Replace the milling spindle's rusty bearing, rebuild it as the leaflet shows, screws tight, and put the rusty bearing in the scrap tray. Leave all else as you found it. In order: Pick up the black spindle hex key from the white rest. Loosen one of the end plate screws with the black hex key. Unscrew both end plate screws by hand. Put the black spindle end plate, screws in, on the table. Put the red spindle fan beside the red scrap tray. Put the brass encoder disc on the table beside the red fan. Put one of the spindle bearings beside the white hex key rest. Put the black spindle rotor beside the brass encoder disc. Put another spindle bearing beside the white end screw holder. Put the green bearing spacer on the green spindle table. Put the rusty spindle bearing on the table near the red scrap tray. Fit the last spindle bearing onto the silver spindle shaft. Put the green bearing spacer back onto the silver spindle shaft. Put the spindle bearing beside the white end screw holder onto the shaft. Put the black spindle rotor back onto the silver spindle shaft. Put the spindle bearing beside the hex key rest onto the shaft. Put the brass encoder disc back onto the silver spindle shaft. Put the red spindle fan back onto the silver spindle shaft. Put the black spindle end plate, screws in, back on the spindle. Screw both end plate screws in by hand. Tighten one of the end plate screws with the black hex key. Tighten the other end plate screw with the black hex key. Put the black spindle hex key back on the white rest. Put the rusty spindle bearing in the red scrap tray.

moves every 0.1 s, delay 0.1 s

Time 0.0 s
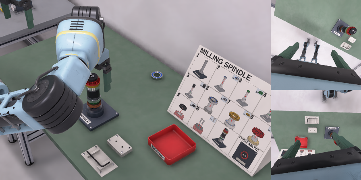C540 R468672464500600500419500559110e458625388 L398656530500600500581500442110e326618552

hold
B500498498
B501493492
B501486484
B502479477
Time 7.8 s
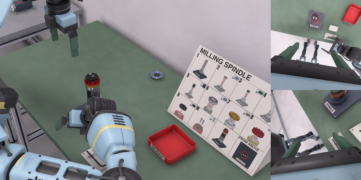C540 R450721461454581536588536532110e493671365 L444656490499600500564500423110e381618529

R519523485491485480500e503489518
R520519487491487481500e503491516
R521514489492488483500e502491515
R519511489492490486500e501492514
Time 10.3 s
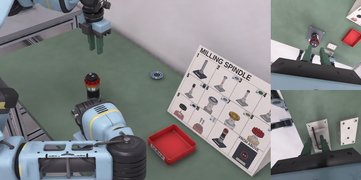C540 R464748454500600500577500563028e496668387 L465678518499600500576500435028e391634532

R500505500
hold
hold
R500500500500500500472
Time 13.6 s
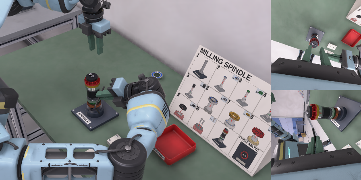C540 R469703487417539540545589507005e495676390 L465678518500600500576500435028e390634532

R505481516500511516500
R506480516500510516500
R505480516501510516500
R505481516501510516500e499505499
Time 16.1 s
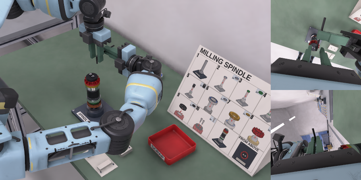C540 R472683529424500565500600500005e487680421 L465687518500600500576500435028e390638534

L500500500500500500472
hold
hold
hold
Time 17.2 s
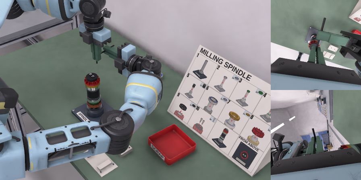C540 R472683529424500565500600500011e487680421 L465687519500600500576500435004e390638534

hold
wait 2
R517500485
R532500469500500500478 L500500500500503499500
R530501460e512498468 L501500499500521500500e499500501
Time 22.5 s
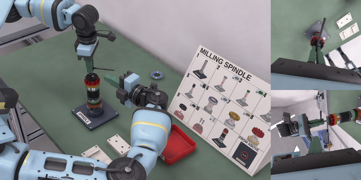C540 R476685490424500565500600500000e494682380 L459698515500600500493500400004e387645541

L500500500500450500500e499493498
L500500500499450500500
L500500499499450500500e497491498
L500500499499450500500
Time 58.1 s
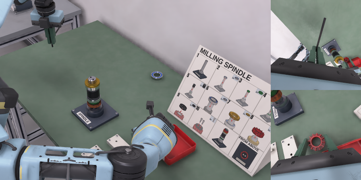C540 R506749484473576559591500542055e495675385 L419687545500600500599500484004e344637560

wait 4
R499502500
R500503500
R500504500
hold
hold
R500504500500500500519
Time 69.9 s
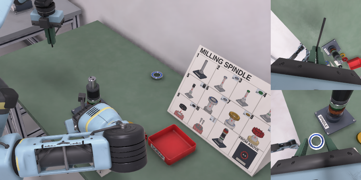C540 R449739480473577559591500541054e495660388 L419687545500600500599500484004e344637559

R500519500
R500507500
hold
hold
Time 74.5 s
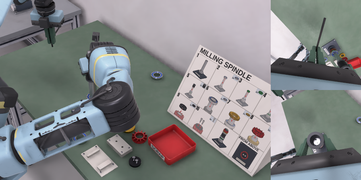C540 R461697514473577558591500542049e490644407 L419687545500600500599500484004e344637560

R542498495e505510491
R541515496
R534528497
R528537497
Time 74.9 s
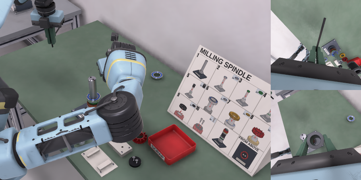C540 R477699513473577558591500542049e492648403 L419687545500600500599500484004e344637560

R526541497
R525543497
R524543497
R520543498
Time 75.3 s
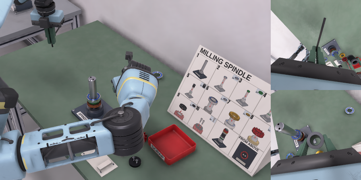C540 R489718511473577558591500541049e494661403 L419687545500600500599500484004e344637560

R516544498e499526506
R509546499e498525508
R504544499e497525507
R500531499e497519504
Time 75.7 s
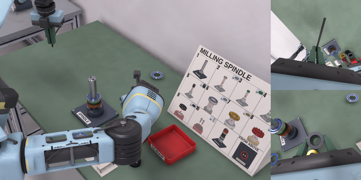C540 R495739511473577558591500541049e493673406 L419687545500600500599500484004e344637560

R500515500e498509502
R500505500e500503503
hold
hold
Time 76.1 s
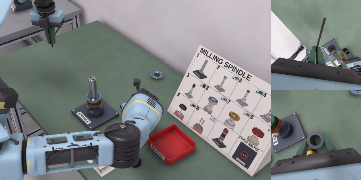C540 R495745511473577559591500541049e492678407 L419687545500600500599500484004e344637560

hold
R500501499500500500517
hold
hold
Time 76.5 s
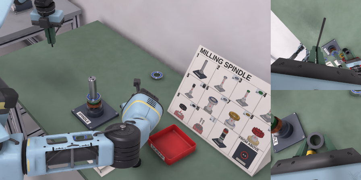C540 R495745511473577559591500541058e492678407 L419687545500600500599500484004e344637560

hold
R500496500
R500477500
R497459499500500500505
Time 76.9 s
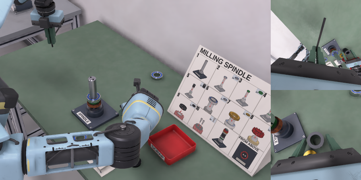C540 R495744511473577558591500541066e492678407 L419687545500600500599500484004e344637560

R483462494
R467476488
R461484486
R460484486e501473488
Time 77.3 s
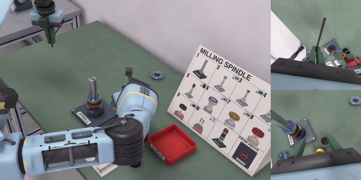C540 R485729507474577559591500541071e494668401 L419687545500600500599500484004e344637560

R460485486e500474489
R462486488e499478493
R467494499e497484507
R472499512
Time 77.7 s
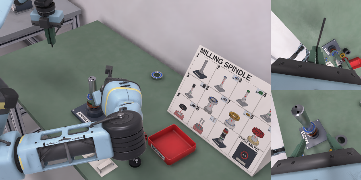C540 R469723502474576559591500541071e494657397 L419687545500600500599500484004e344637560

R477508526
R482514532
R490511524
R495506511
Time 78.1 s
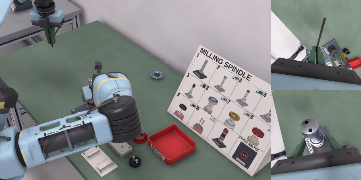C540 R459727513473577558591500542071e492656409 L419687545500600500599500484004e344637560

R499501503
hold
R501500500500500500460
R500500500500500500460
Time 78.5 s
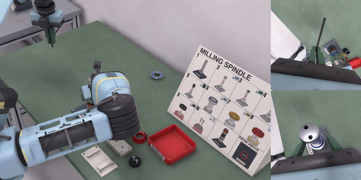C540 R459728514473576559591500542071e491657412 L419687545500600500599500484004e344637560

R500500500500500500460
R499500500500500500460
R500500500500500500490
R500500500500500500490
R500500500500500500490
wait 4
R499490500
R499479500
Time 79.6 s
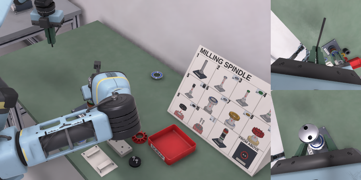C540 R459728515473576559591500541054e491657412 L419687545500600500599500484004e344637560

R499469500
R499464500
R499463500e498482494
R499463500e497481495
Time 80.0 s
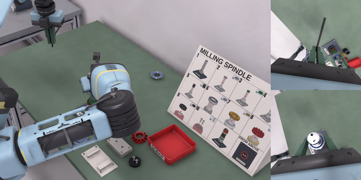C540 R459716515474577559591500541054e491651410 L419687545500600500599500484004e344637560

R500464498e498484493
R502466494e499486489
R509479478
R517493464
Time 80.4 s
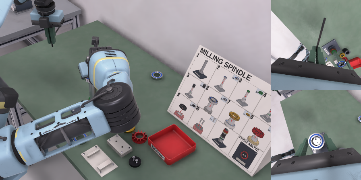C540 R459701514473577558591500542054e490644407 L419687545500600500599500484004e344637560

R518509461
R515523467
R512536476
R510543481e505520485
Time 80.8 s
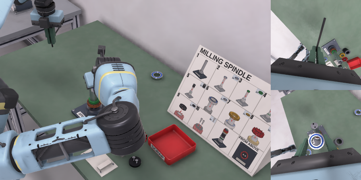C540 R466704498474576559591500541054e493647391 L419687544500600500599500484004e344637560

R508547482e504520489
R508548482e503521490
R507550484e503525492
R506547489e502523498
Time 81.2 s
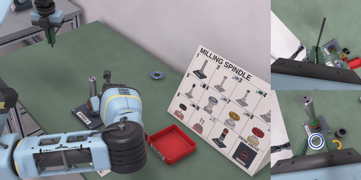C540 R470724490473577558591500542054e495657385 L419687545500600500599500484004e344637560

R504548494e501524505
R501547497e501522508
R500534499
R501518499
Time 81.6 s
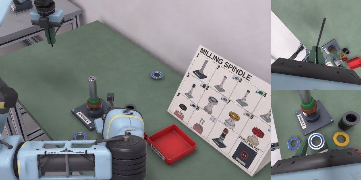C540 R472745487473577559591500542054e496667386 L419687545500600500599500484004e344637560

R501505500
hold
hold
hold
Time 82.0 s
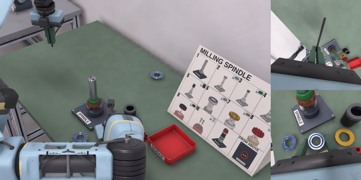C540 R472749487473576559591500541054e496670387 L419687545500600500599500484004e344637560

R500502500500500500517
hold
hold
hold
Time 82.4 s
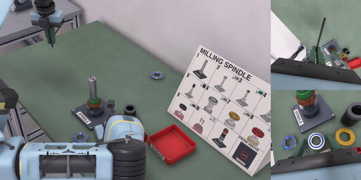C540 R472750487473576559591500541071e496670387 L419687545500600500599500484004e344637560

R500496500
R500481500
R499466502500500500487
R494462511
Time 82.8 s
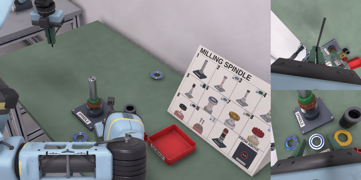C540 R472744487473576559591500541068e496668386 L419687545500600500599500484004e344637560

R489466520e499480515
R487470526e498480522
R487473527e496482526
R486482529 Le500498500
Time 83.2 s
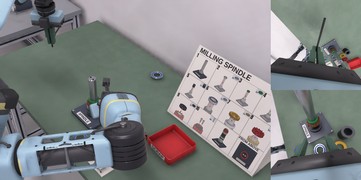C540 R468730496473576559591500541058e495660391 L419687545500600500599500484004e344638560

R486495531
R485508533499500500500
R486509535
R489511523
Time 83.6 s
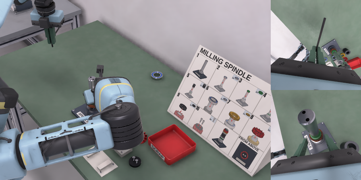C540 R461728510473577558591500542058e493658405 L419687545500600500599500484004e344637560

R495506511
hold
hold
hold
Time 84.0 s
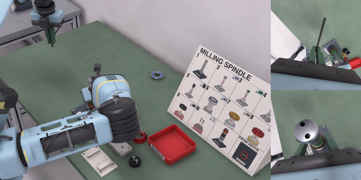C540 R459731515473577558591500541058e491660413 L419687545500600500599500484004e344637560

R500500500500500500460
R500500500500500500460
R500500500500500500460
R499500500500500500460
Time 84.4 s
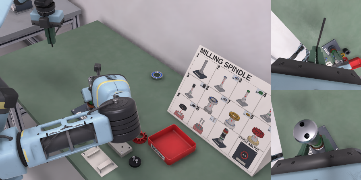C540 R459731515473577558591500541041e491660412 L419687545500600500599500484004e344637560

hold
hold
hold
R500489500e500493498
R500478500e500486495
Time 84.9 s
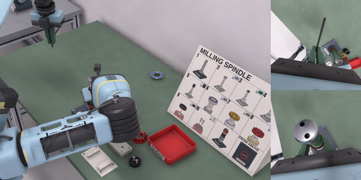C540 R459731515474577558591500541041e491660412 L419687545500600500599500484004e344637560

R499468499e499481495
R499463500
R499462500
R499462500
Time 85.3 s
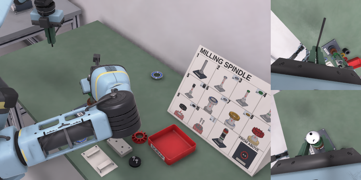C540 R459718515474577558591500541041e491652410 L419687545500600500599500484004e344637560

R499462499
R496464498
R482474493
R466487487e494478497
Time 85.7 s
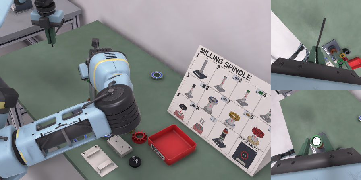C540 R459702514474577558591500541041e490646408 L419687545500600500599500484004e344637560

R461503485e492479502
R463517486
R470533489
R477543491
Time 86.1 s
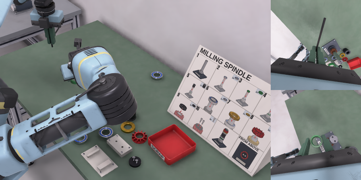C540 R443702509474577559591500541041e487637408 L419687545500600500599500484004e344637560

R480548492
R481549492
R482550493
R486550495e507549509
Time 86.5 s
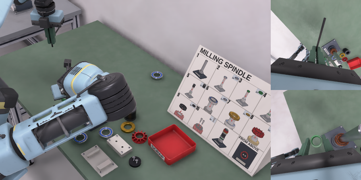C540 R434722505473577558591500542041e487645415 L419687545500600500599500484004e344637560

R492551497e504550507
R497549498e502546504
R500537499
R501518500
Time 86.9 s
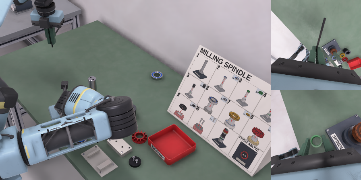C540 R429745503473577558591500541041e489666419 L419687545500600500599500484004e344637560

R500507500
hold
hold
R500503499499500500517
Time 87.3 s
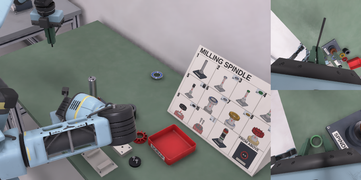C540 R429749503473576559591500541041e489670419 L419687545500600500599500484004e344637560

hold
hold
hold
R500497500
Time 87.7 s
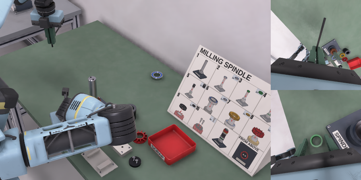C540 R429750503473577558591500541058e489671419 L419687545500600500599500484004e344637560

R500482500
R503468499e502469495
R519470490e505463483
R535480481500500500513e508463470
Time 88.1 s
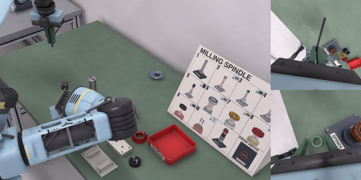C540 R431740503473577559591500541058e489664418 L419686545500600500599500484004e344637560

R544485481e506468469
R545484487e503474471 Le500499500
R542484497e503485477 Le500500500
R539486506500500500500e504501481
